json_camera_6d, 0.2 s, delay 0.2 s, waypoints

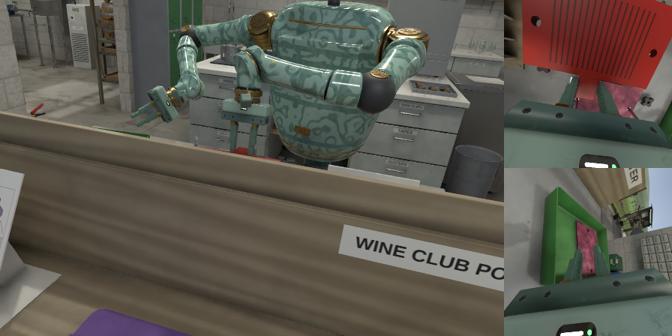R -366 -155 1212, -77 55 -31, -40 -81 -44, 20. L -26 -46 961, -11 96 27, -96 -18 23, 36. Base. Camera 527, 7 -90 -42
{"right": {"position": [-0.366, -0.155, 1.212], "rotation": [0.492, 0.216, -0.843, -0.398, -0.806, -0.439], "gripper": 0.020}, "left": {"position": [-0.026, -0.046, 0.961], "rotation": [-0.266, 0.235, -0.935, -0.957, -0.180, 0.227], "gripper": 0.036}, "base": [0.000, 0.000, 0.000]}

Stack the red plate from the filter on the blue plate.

{"right": {"position": [-0.299, -0.139, 1.213], "rotation": [0.740, 0.164, -0.653, -0.276, -0.811, -0.516], "gripper": 0.020}, "left": {"position": [-0.018, 0.026, 0.920], "rotation": [-0.266, 0.226, -0.937, -0.956, -0.187, 0.227], "gripper": 0.025}, "base": [0.000, 0.000, 0.000]}
